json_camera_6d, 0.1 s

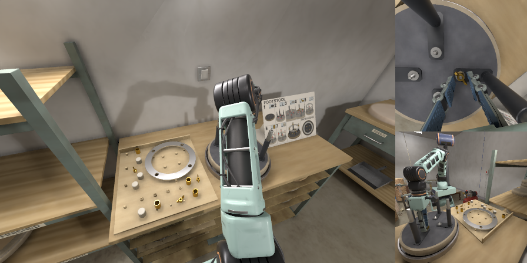R 253 46 873, 3 76 66, 17 -65 74, 32. Base. Camera 679, 0 -79 -61
{"arm": {"position": [0.253, 0.046, 0.873], "rotation": [-0.986, -0.088, 0.144, 0.166, -0.650, 0.742], "gripper": 0.032}, "base": [0.000, 0.000, 0.000]}

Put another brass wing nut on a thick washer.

{"arm": {"position": [0.246, 0.027, 0.852], "rotation": [-0.991, -0.067, 0.116, 0.132, -0.653, 0.745], "gripper": 0.032}, "base": [0.000, 0.000, 0.000]}
